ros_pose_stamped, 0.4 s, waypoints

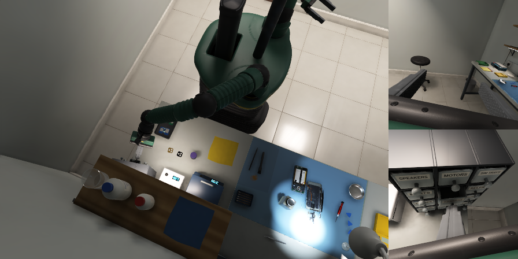R -354 -682 929, -12 -60 -79, -94 -19 29, 0. L 302 405 1122, 93 -30 -19, -30 -95 3, 110. Base. Camera 24 -796 2083, -13 30 -95, 92 39 -1
right_pose: {position: {x: -0.3542, y: -0.6825, z: 0.9295}, orientation: {x: 0.759, y: -0.564, z: 0.141, w: 0.293}}
right_gripper: {position: 0.0000}
left_pose: {position: {x: 0.3020, y: 0.4045, z: 1.1217}, orientation: {x: 0.762, y: -0.110, z: 0.629, w: 0.108}}
left_gripper: {position: 0.1100}
base: {forward: 0.0000, left: 0.0000, turn_left: 0.000}

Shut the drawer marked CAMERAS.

right_pose: {position: {x: -0.3496, y: -0.7029, z: 0.9240}, orientation: {x: 0.761, y: -0.564, z: 0.138, w: 0.290}}
right_gripper: {position: 0.0003}
left_pose: {position: {x: 0.3011, y: 0.4029, z: 1.1227}, orientation: {x: 0.762, y: -0.110, z: 0.629, w: 0.107}}
base: {forward: 0.0009, left: 0.0000, turn_left: 0.000}
